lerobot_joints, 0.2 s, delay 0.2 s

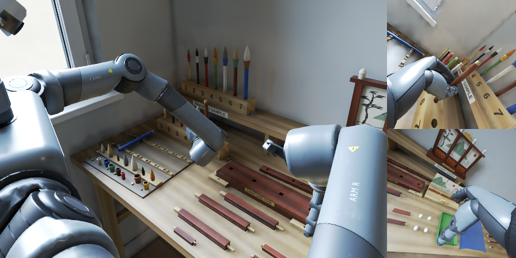R joints 40 93 -31 112 -103 63 -144, 538 -280 262, 0 0 -100, 100 0 0, 96, tips 17 -13 122, 29 106 123, 6 107 125, -18 107 121. L joints 84 39 -121 69 -145 93 41, 666 381 128, 88 45 -13, 46 -89 0, 10, tips 17 -34 123, 25 -60 124, 6 -60 124, -13 -42 57. Torso joints 650. Base. Camera 113 -542 711, 41 77 -49, 87 -49 -5
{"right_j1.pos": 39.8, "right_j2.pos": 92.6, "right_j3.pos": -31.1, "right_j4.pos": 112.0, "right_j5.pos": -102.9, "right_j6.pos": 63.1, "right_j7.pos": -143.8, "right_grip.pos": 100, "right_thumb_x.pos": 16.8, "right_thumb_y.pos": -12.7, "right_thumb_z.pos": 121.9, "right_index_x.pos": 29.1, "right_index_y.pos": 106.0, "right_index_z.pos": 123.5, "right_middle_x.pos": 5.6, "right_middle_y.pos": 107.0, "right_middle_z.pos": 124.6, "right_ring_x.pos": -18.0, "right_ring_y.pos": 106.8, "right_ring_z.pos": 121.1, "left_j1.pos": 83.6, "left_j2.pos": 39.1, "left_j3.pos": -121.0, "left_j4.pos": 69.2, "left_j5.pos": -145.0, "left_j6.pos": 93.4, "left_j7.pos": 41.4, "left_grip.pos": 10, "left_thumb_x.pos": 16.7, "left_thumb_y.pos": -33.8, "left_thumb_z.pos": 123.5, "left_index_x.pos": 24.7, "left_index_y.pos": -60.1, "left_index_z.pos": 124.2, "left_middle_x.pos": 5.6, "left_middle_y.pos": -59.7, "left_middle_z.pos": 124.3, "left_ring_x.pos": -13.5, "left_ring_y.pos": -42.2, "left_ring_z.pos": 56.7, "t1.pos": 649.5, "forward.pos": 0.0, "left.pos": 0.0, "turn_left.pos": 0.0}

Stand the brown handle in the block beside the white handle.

{"right_j1.pos": 40.0, "right_j2.pos": 92.3, "right_j3.pos": -31.2, "right_j4.pos": 111.9, "right_j5.pos": -103.1, "right_j6.pos": 63.4, "right_j7.pos": -143.7, "right_grip.pos": 100, "right_thumb_x.pos": 16.8, "right_thumb_y.pos": -12.7, "right_thumb_z.pos": 121.9, "right_index_x.pos": 29.1, "right_index_y.pos": 105.9, "right_index_z.pos": 123.5, "right_middle_x.pos": 5.6, "right_middle_y.pos": 107.0, "right_middle_z.pos": 124.6, "right_ring_x.pos": -18.0, "right_ring_y.pos": 106.8, "right_ring_z.pos": 121.1, "left_j1.pos": 79.6, "left_j2.pos": 35.9, "left_j3.pos": -120.6, "left_j4.pos": 63.7, "left_j5.pos": -146.0, "left_j6.pos": 91.9, "left_j7.pos": 42.2, "left_grip.pos": 0, "left_thumb_x.pos": 17.4, "left_thumb_y.pos": -45.2, "left_thumb_z.pos": 120.0, "left_index_x.pos": 24.7, "left_index_y.pos": -54.0, "left_index_z.pos": 122.2, "left_middle_x.pos": 5.6, "left_middle_y.pos": -53.1, "left_middle_z.pos": 121.6, "left_ring_x.pos": -13.3, "left_ring_y.pos": -41.5, "left_ring_z.pos": 57.5, "t1.pos": 649.5, "forward.pos": 0.0, "left.pos": 0.0, "turn_left.pos": 0.0}
